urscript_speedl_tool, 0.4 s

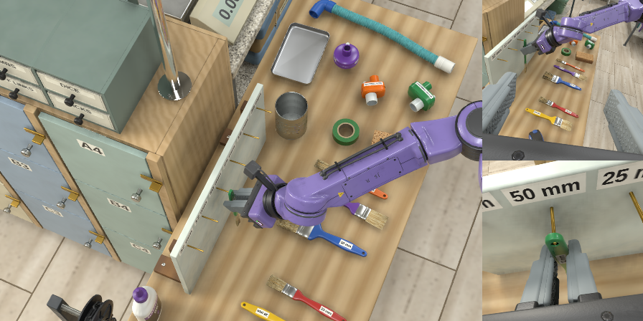R -91 1498 628, -67 68 30, 41 0 91, 15. L -62 1245 215, 22 36 91, 97 -4 -22, 94. Camera 1682, -5 90 43, 100 5 0

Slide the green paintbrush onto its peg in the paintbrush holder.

speedl(in_tool([-0.022, -0.099, -0.032, 0.00, 0.00, 0.00]), a=5) # right
rq_move(255) # right
speedl(in_tool([0.000, 0.000, 0.000, 0.00, 0.00, 0.00]), a=5) # left
rq_move(0) # left
